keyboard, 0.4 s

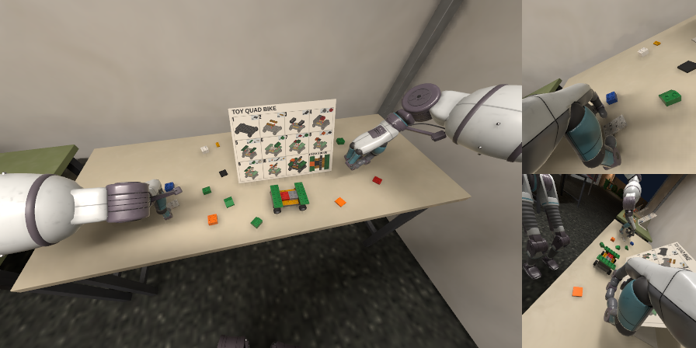R 347 478 428, 0 100 1, -99 0 -16, 0, tips 23 51 131, 31 64 134, 9 55 83. L -350 569 314, 0 100 1, 55 1 -84, 26, tips 25 -26 134, 25 -90 135, 8 -54 93. Base. Head 6 51. Camera 605, 0 77 63, 100 0 0

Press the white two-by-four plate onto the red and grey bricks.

R> thumb -2 -11 5 index -1 11 6 middle 0 0 -5 L> a9 f29 w12 e1
